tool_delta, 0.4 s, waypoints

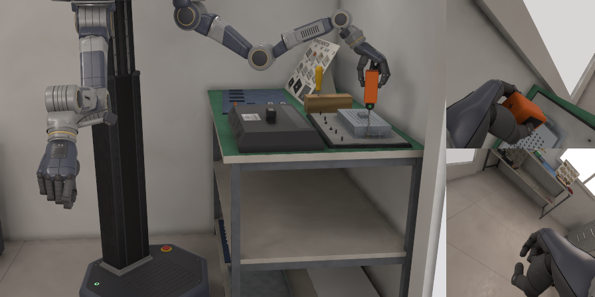R -328 447 1027, 0 100 0, 10 0 -99, 4, tips 18 33 106, 18 61 108, 7 43 74, -10 40 66, -22 39 60. L 494 322 1744, 0 100 -1, -93 0 37, 37, tips 18 -20 124, 24 -73 125, 7 -71 125, -10 -43 56, -22 -42 51. Base. Camera 525, 0 30 95, 100 1 0

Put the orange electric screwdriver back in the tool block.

R501500500500500500501t500500500i500500500m500500500r500500500l500500500 L502501502500499476485t493492498i500506499m500505499r500500500l500500500 B500500500
